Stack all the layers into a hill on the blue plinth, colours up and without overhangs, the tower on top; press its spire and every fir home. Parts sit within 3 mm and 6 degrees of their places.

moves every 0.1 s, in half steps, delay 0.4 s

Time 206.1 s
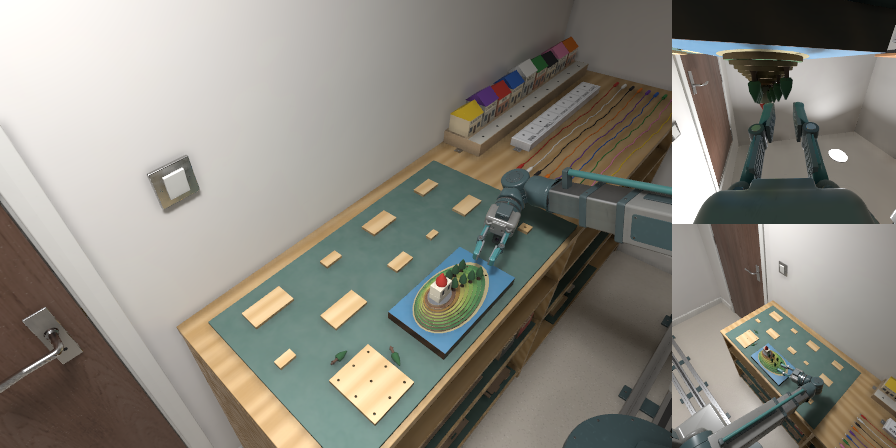C544 R576687421449527418586510450023e617662448

R399444426580458489500
R392458419581458488500
R385472416581458488500
R382494411578460490500
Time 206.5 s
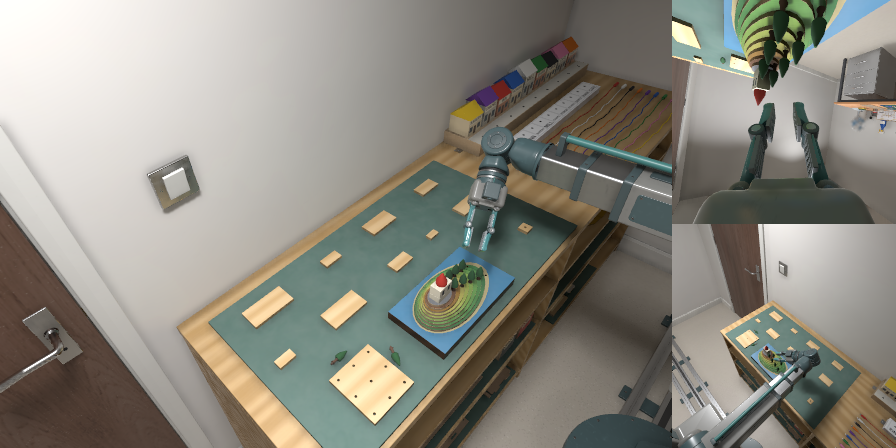C544 R565673414468560427595518474023e601639438

R378518409574462491500
R384550412562468492500
R395582419546476493500
R415612435527486496500
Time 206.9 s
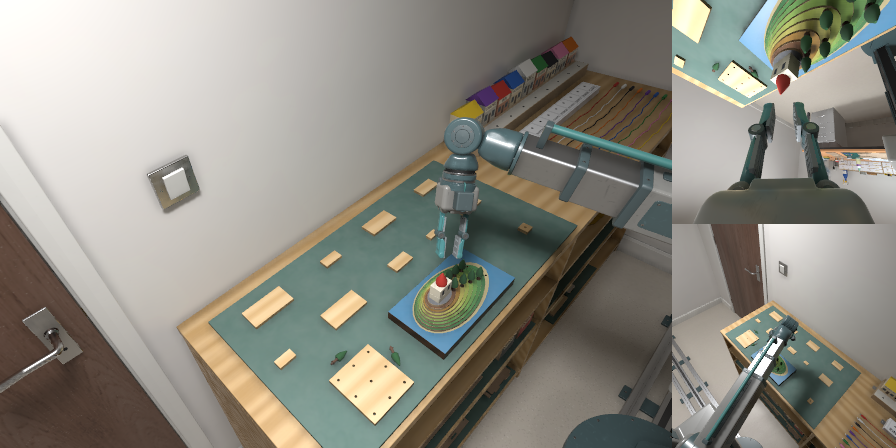C544 R545665399491593463598514512023e569615405

R435636450
R459644468
R477642480501500502500
R490608490
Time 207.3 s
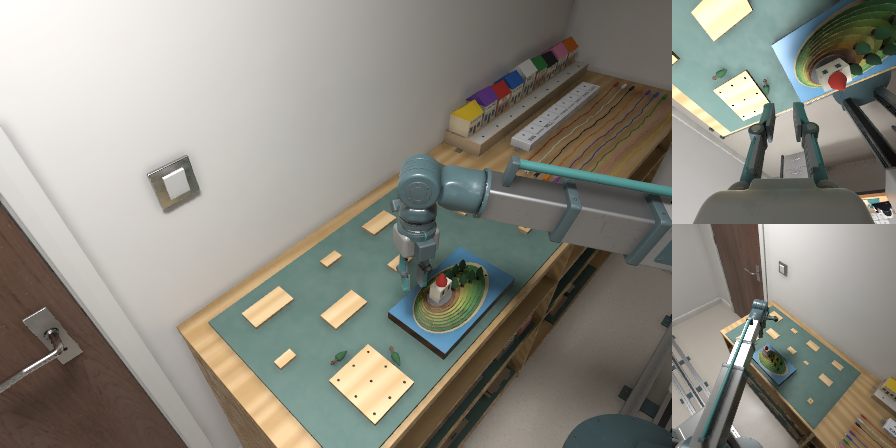C544 R525674384500600497595501532023e548623380

R497562495
hold
hold
hold
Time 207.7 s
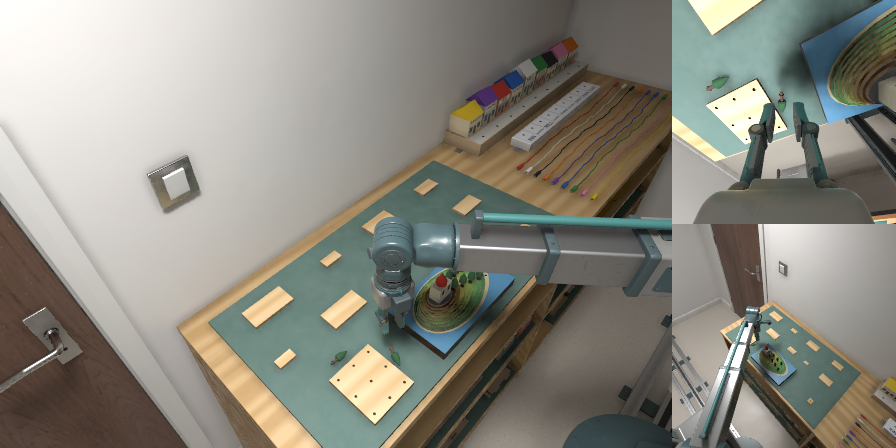C544 R518698378500600500594500534023e542643375

R500516500500500500496
R500534500
R500542500
R500538500
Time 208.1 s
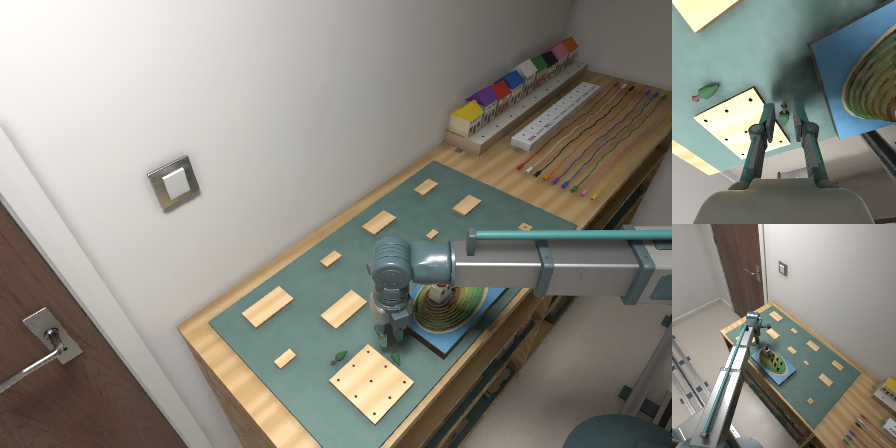C544 R518703378500600500594500534023e542645375

R502522499
R500510500
hold
R500502500500502500481
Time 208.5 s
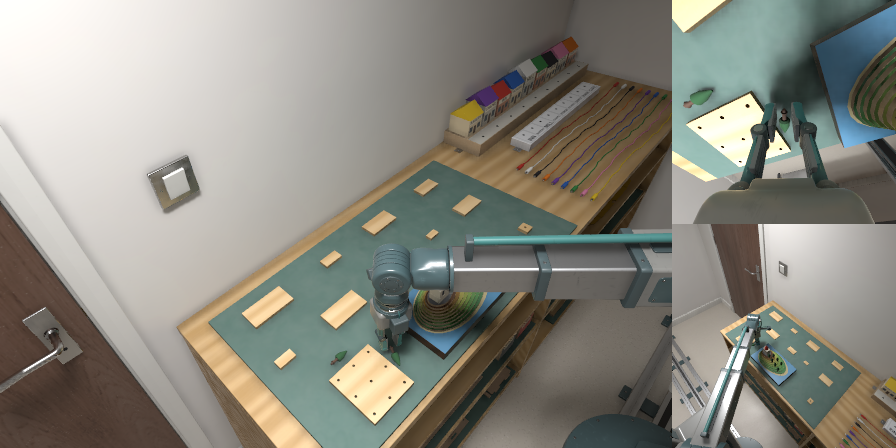C544 R518709378500600500594500534019e542650375

hold
hold
hold
hold
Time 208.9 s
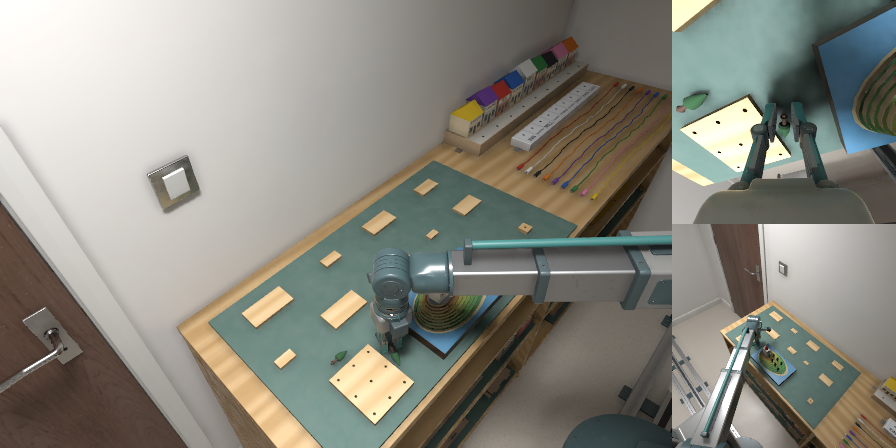C544 R518710378500600500594500533019e542651375

hold
hold
hold
hold
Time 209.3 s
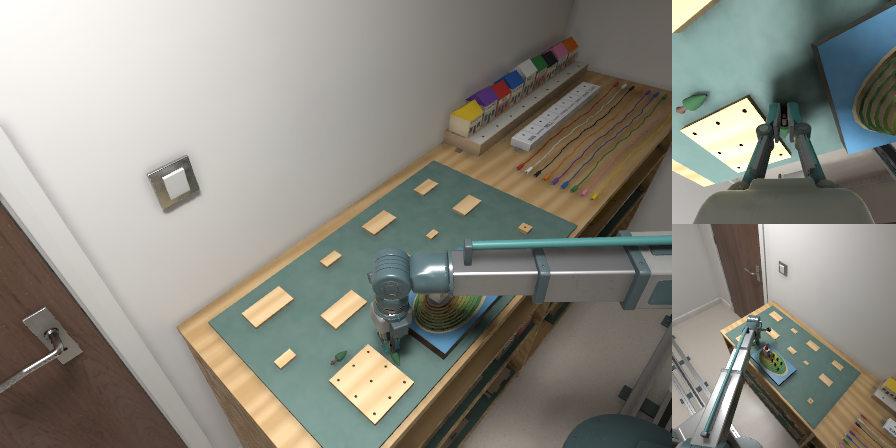C544 R518710378500600500594500533008e543651375

hold
R502474503
R507454507
R516468516
R522498521
R518518519
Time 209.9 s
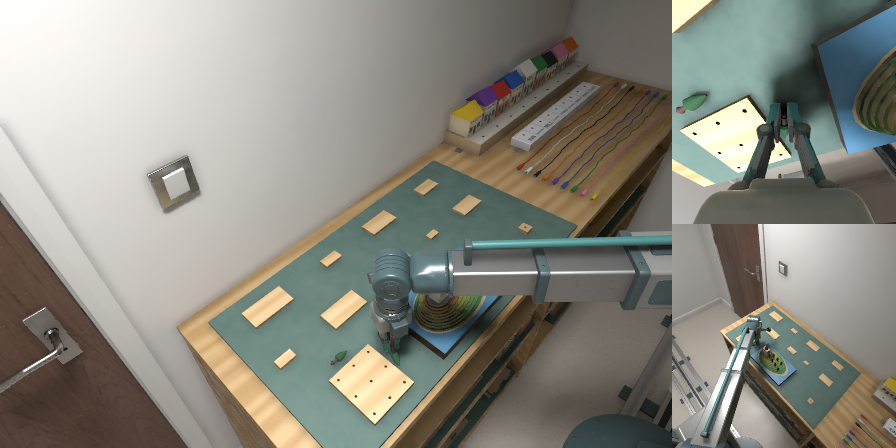C544 R518710378500600500594500533008e543651375

hold
hold
R501500502
hold
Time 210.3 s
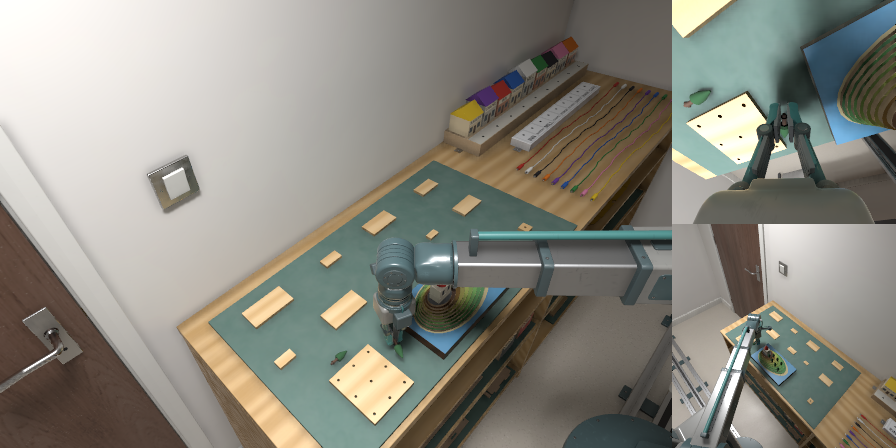C544 R520706381500600500594500533008e545648377

hold
R500512500
R500522500
R500522500
hold
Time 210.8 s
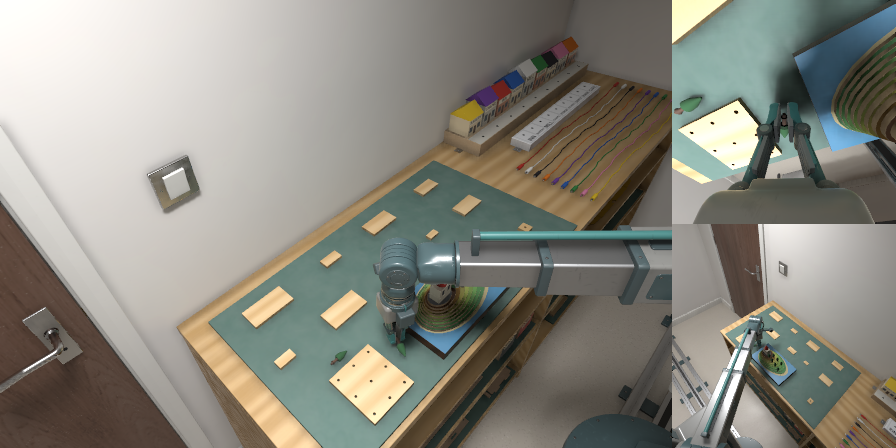C544 R521707382500600500594500533008e546649378

hold
hold
R500500500500500500520
hold
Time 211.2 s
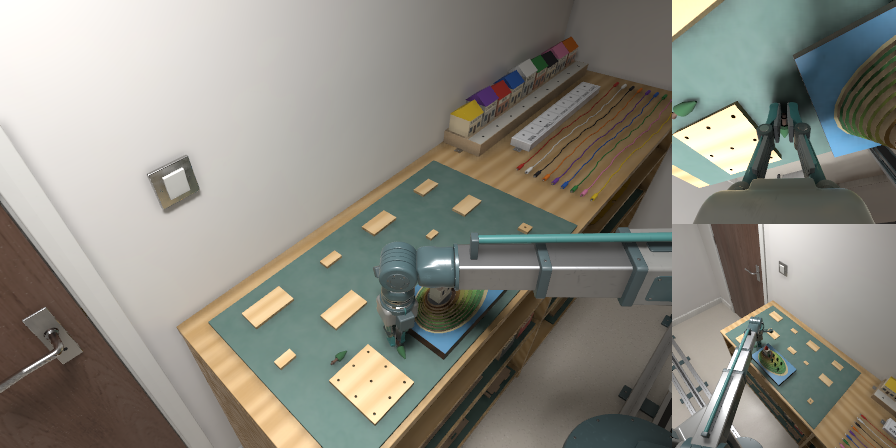C544 R521710382500600500594500533008e546651378

hold
hold
hold
hold
hold
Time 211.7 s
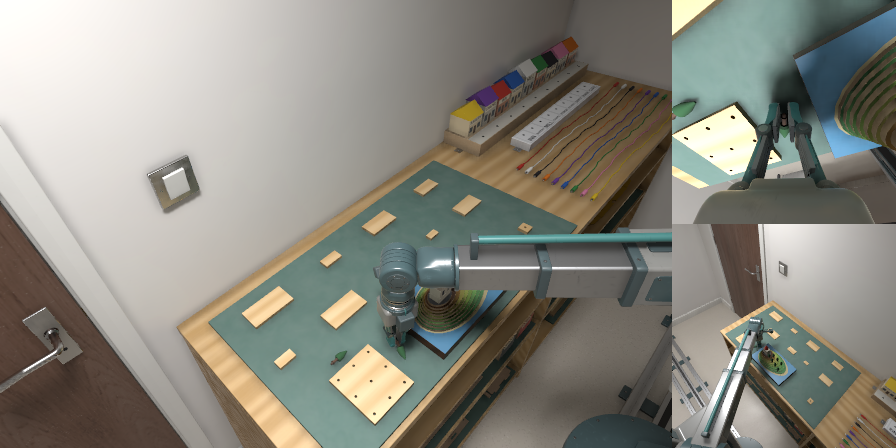C544 R521710382500600500594500533014e546651378

hold
R506500484509500503500
R512500468518502505500
R516502455522502507500
R514504459522502507500
R509504474
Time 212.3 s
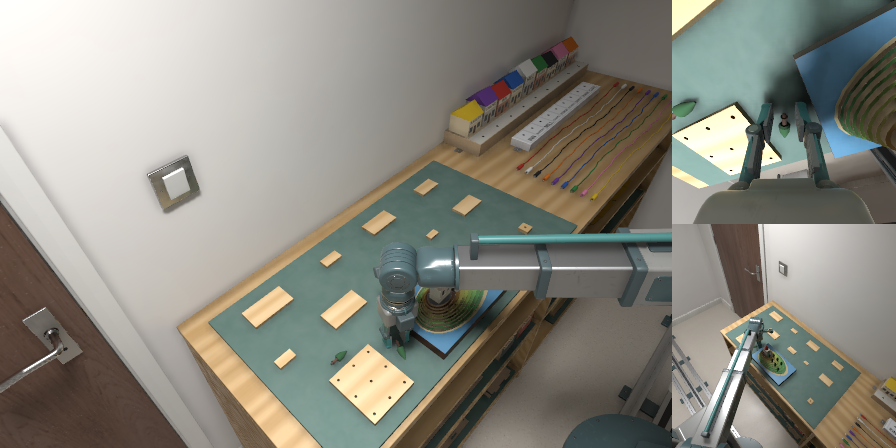C544 R521710382500600500594500533028e546651378

hold
hold
R499500498501500502500
R499500498501500502472
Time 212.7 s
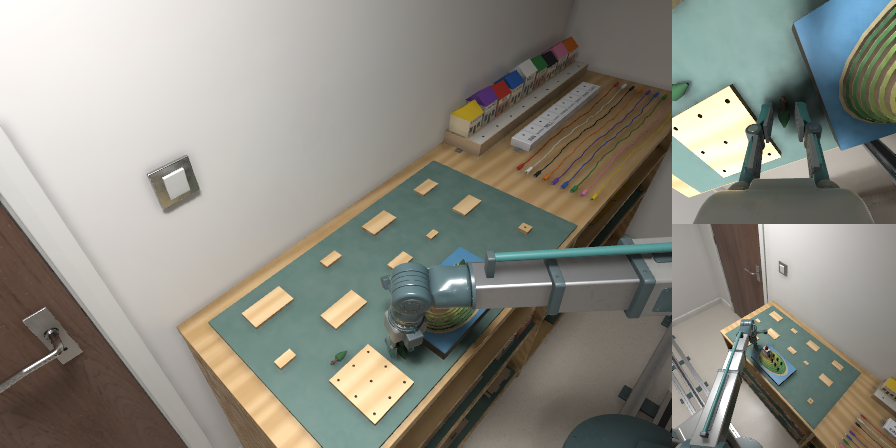C544 R524711375496599513595500532028e551652365

hold
hold
hold
hold
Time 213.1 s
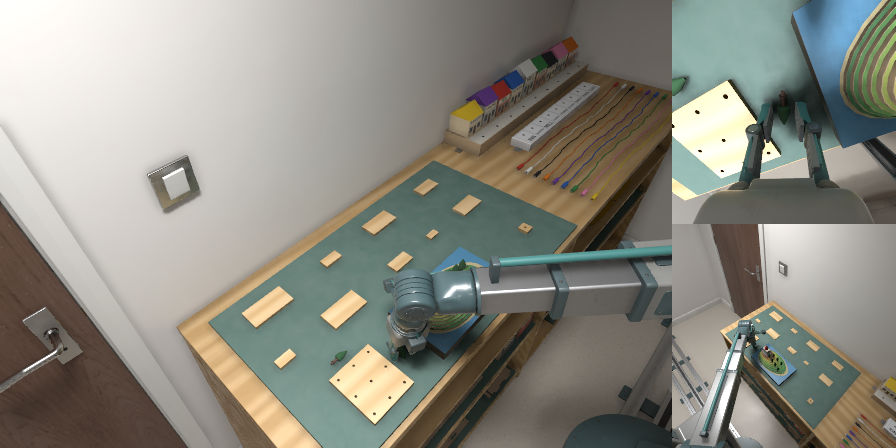C544 R524711374495599514595500532028e551652364

hold
hold
hold
R501470502
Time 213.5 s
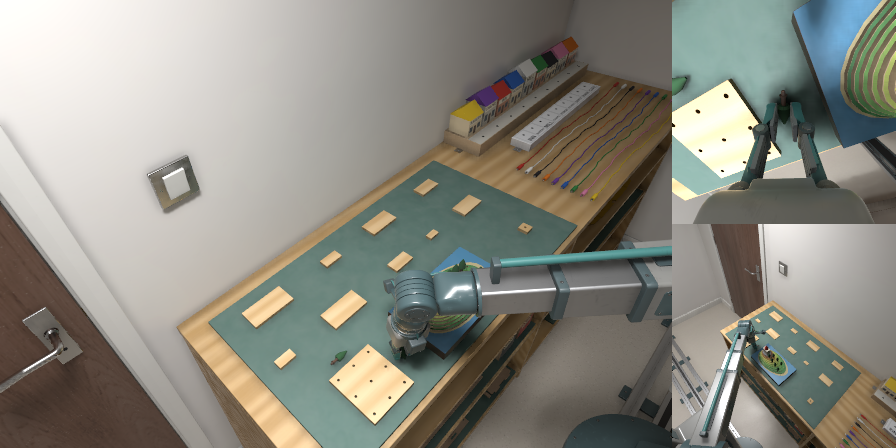C544 R524711374495599514595500532015e551652364

R502438503496504501500
R512396514480514506500
R525374526460526515500
R540368541442538525500
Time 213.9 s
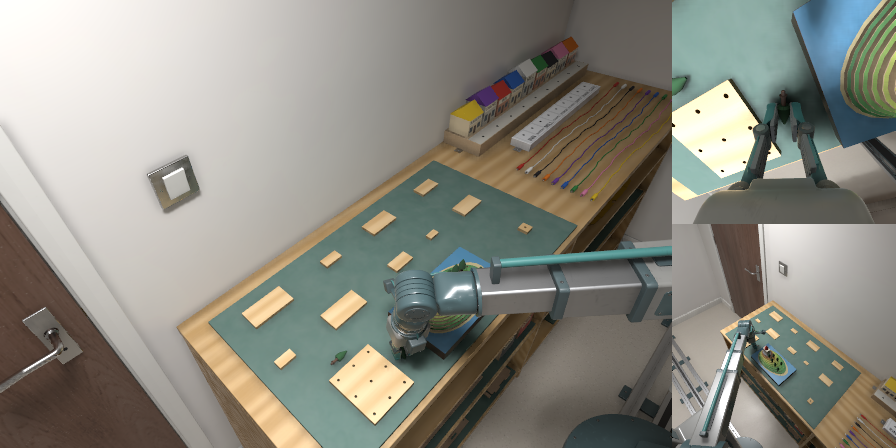C544 R524711374495599514595500532015e551652364

R549378551431546530500
R555392559428550532500
R557406563425550532500
R560418568425550532500
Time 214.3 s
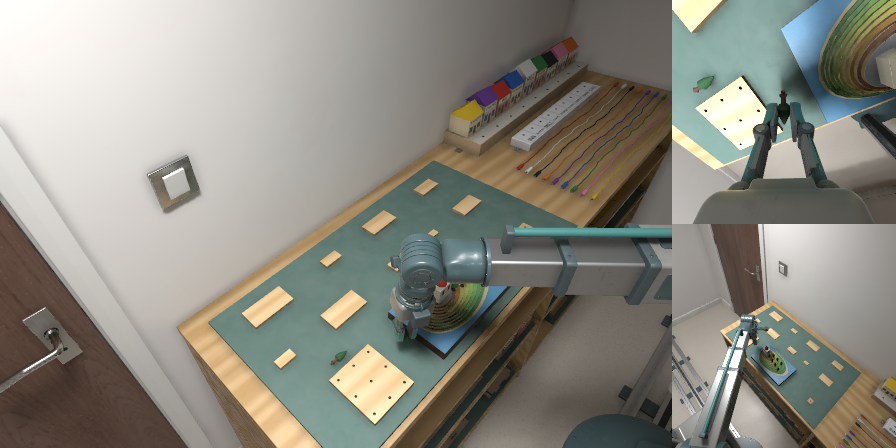C544 R527691378489599497598512518015e558635376

R562428569423550533500
R565438574423552533500
R566446576423552533500
R569458581425552532500
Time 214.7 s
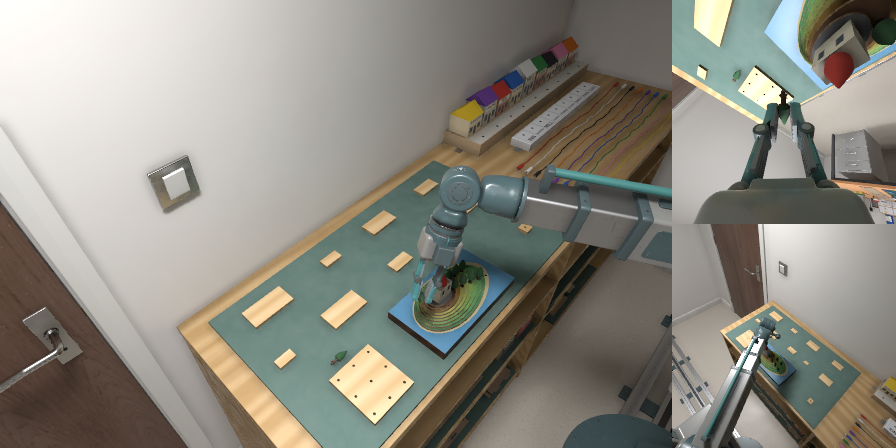C544 R537674388465586463594530481015e580627399

R572470584425552532500
R578488590426552533500
R581508595428550532500
R582544596437544528500
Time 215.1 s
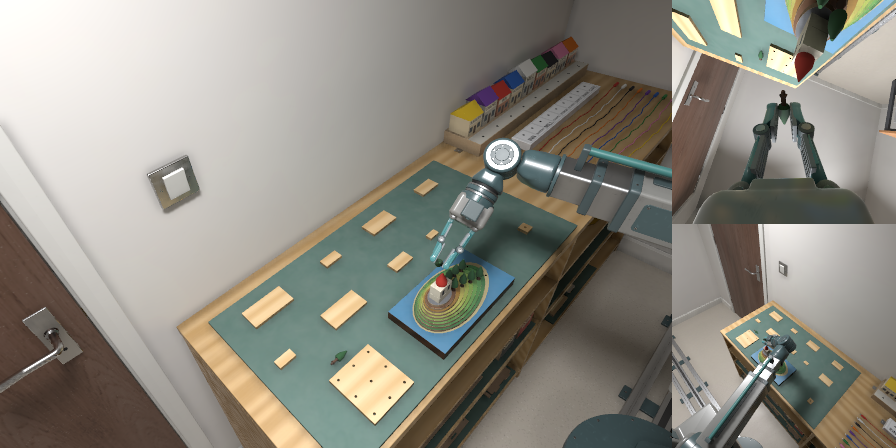C544 R548664400437556446576529441015e604634417

R579580591450534522500
R565618574467522512500
R550642556485510506500
R530648533
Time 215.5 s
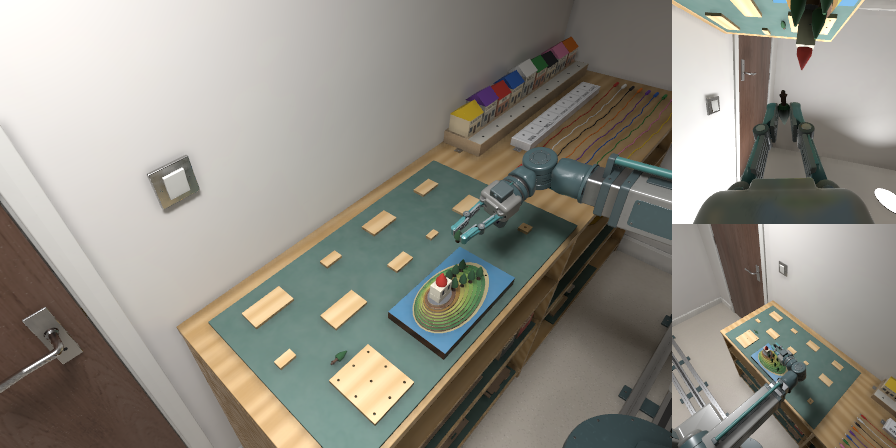C544 R560664414417523450553512416015e622646424

R517638518
R506594505
R503548501
hold
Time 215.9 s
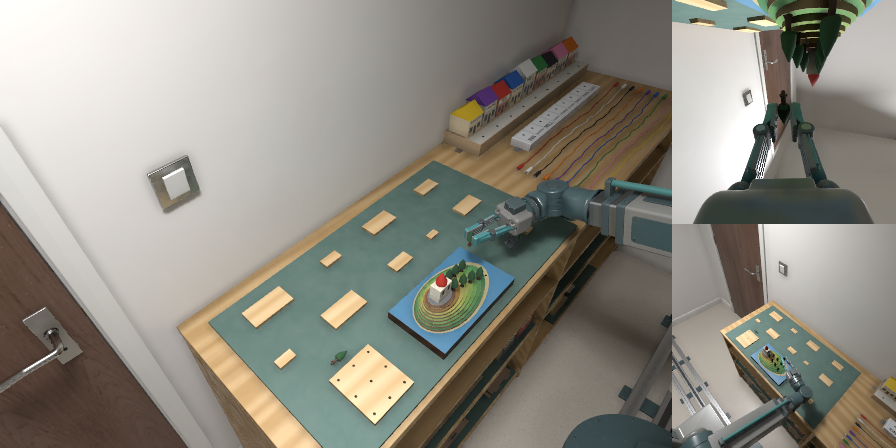C544 R571686427409506458542499409015e636674431

hold
hold
R498508501
R498514501501500502500
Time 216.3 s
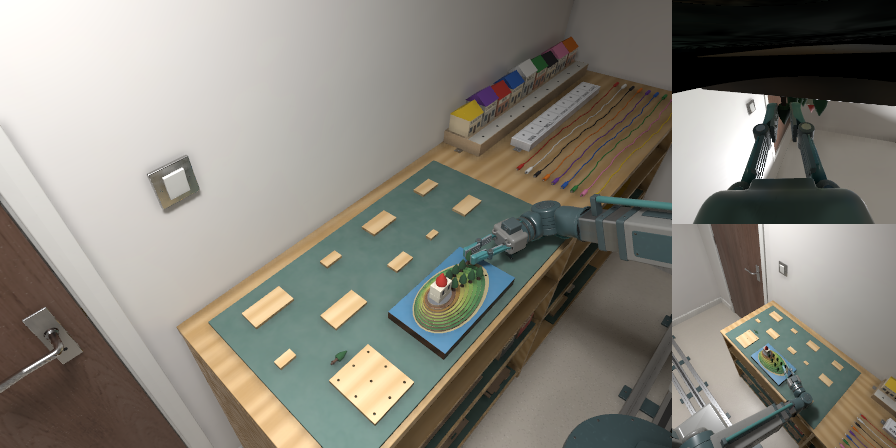C544 R572698428409507458542500409015e636683433

R499518503
R501518502
hold
hold
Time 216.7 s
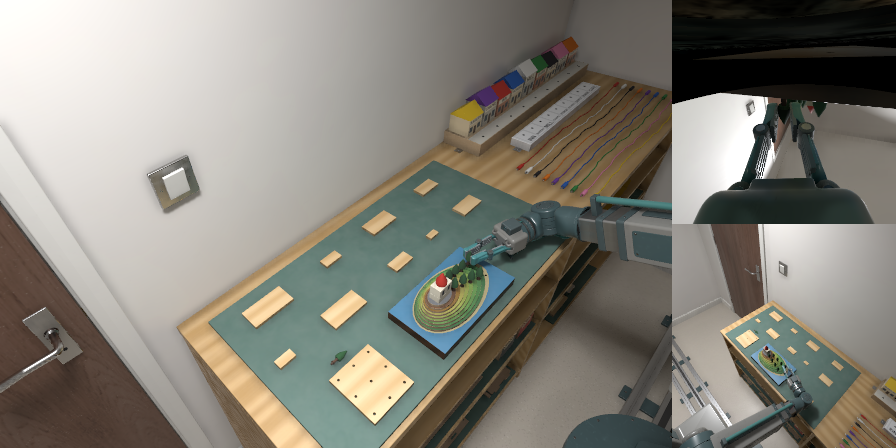C544 R572699428410507458542500409015e636684433

hold
R500508500
R500512500
R500516500
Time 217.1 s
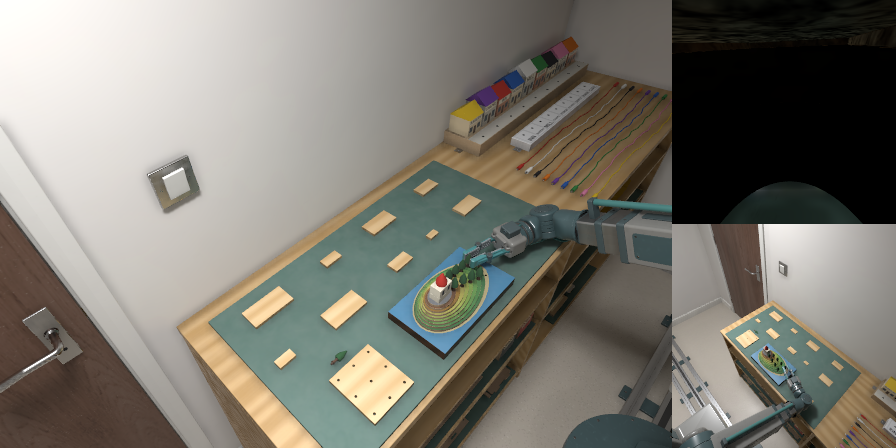C544 R572701428409506458542500409015e636686433

R498520501
hold
hold
R498512501
R498506501
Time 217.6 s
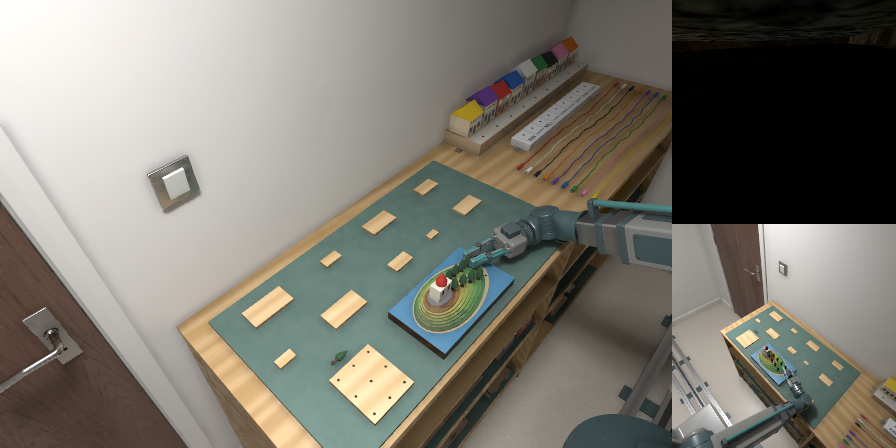C544 R572702428409505458542501409015e636688433

R498502501
R498498501
R500496500
hold
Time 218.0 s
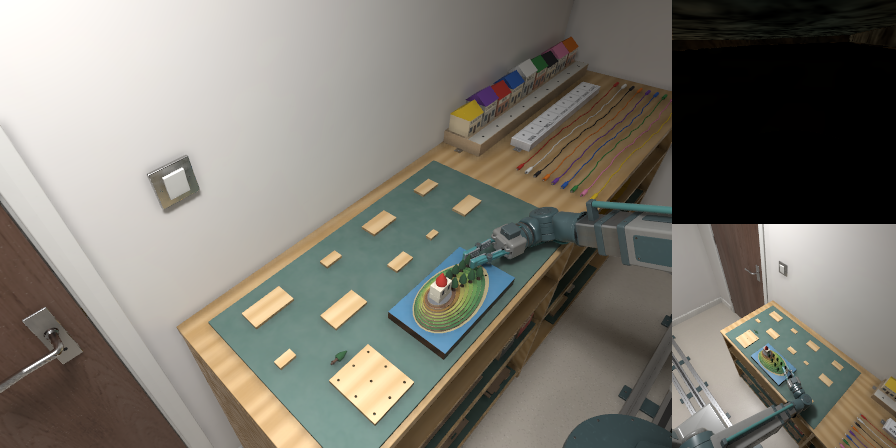C544 R572702428409504458542501409015e636688434

hold
hold
hold
R500502500
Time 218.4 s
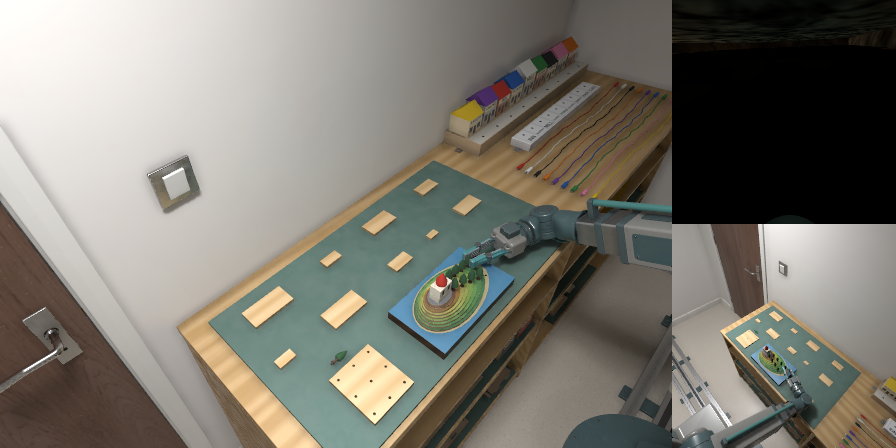C544 R572701428409507458542500409015e636686433

R500502500500500500510
R500502500500500500508
hold
hold
hold
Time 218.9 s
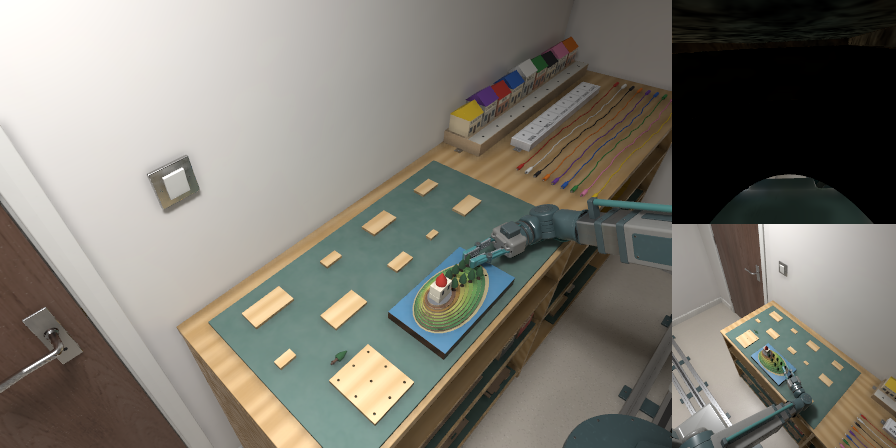C544 R572701428409507458542500409015e636686433

hold
hold
hold
hold
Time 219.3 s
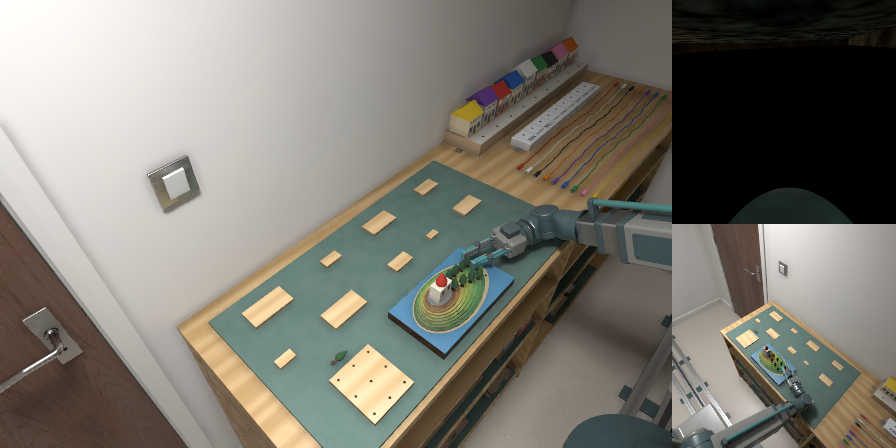C544 R572701428409507458542500409023e636686433

hold
R518480509
R531456513504496499504
R522426504522482497500
R497408488540464492510
R465404466555450489500
R440410451564442488506
R424422441569440487500
R411430437570438489505
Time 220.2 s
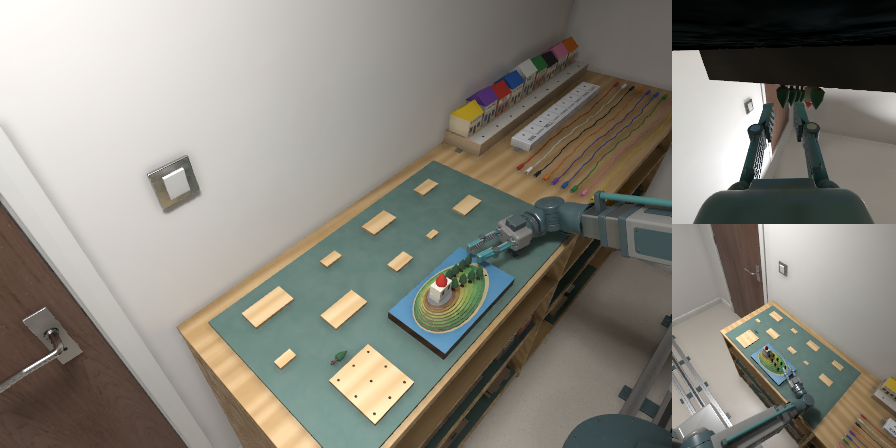C544 R576695429411509456545503411027e639680435

R405440434570438489500
R398446431569438487504
R393454428569438487500
R389460425569438487505
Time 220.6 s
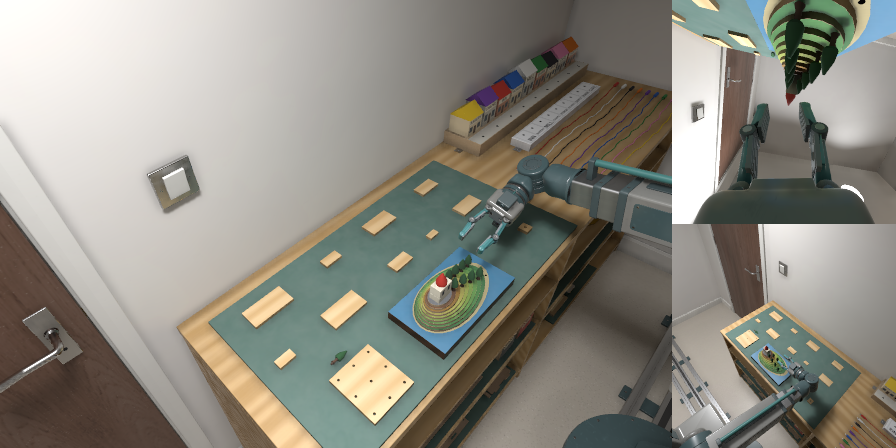C544 R567680422430535438571527435038e623656438

R383468424570438489500
R380476422570438489506
R373486419569438487500
R366498417569440487504
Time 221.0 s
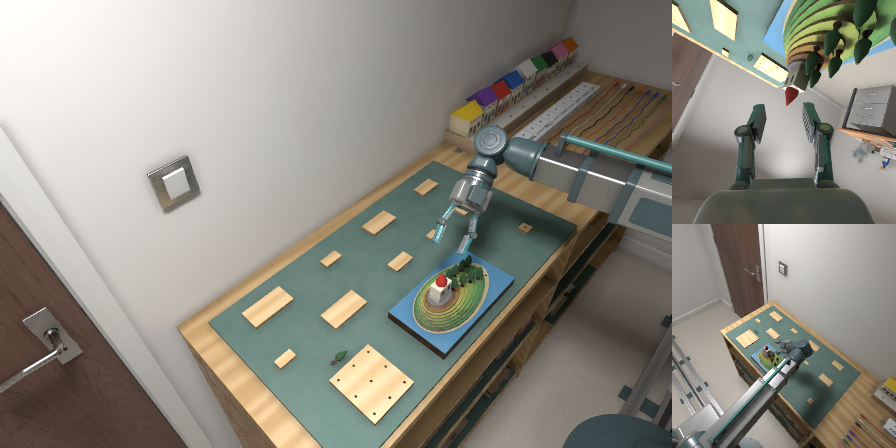C544 R548669409461569439591539486049e586629427

R363514416564442488500
R363532416560446488500
R371558421548458492500
R379580425535470495500
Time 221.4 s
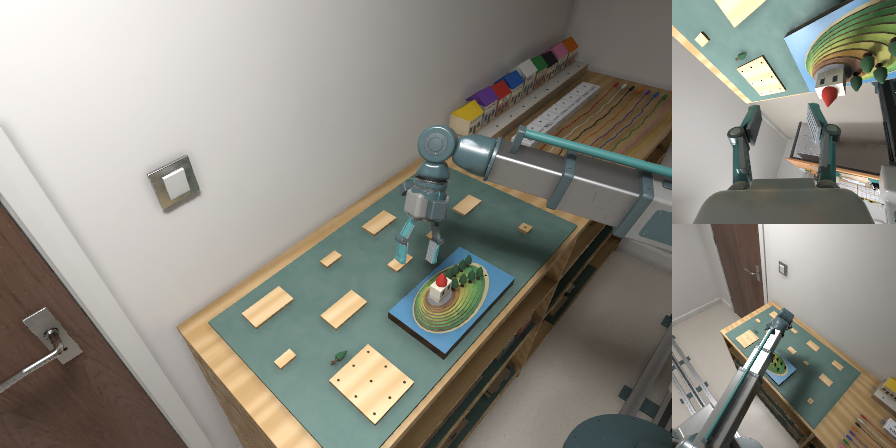C544 R527666396486592464590527534060e554616404

R400610438521484498500
R420632450
R448640465503498501500
R469634480
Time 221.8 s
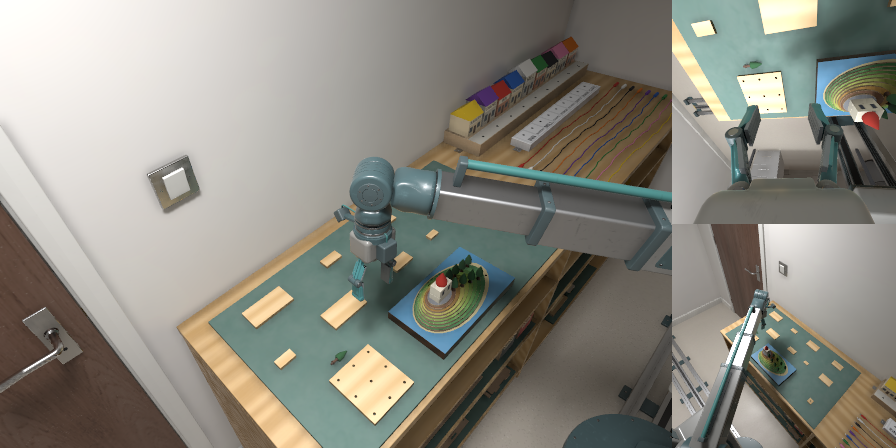C544 R504672382499600494576505565062e526620379

R486596490
R496552498
hold
hold
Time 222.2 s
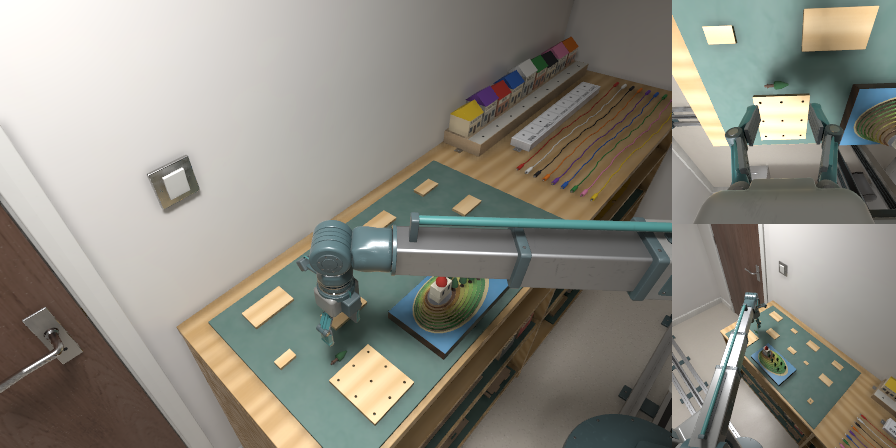C544 R491694373500600501572499569062e515639371

hold
R500520500500500500497
R499540498
R499550498
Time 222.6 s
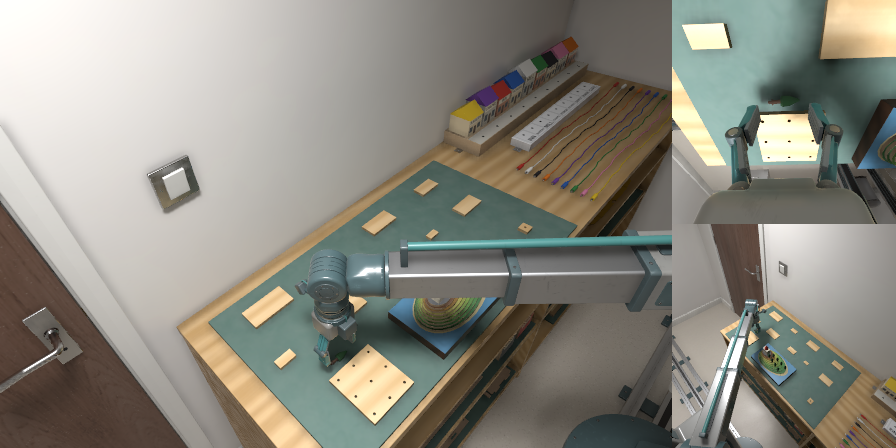C544 R490703373500600500572500569062e515645370

R497544499
R500528500
hold
hold
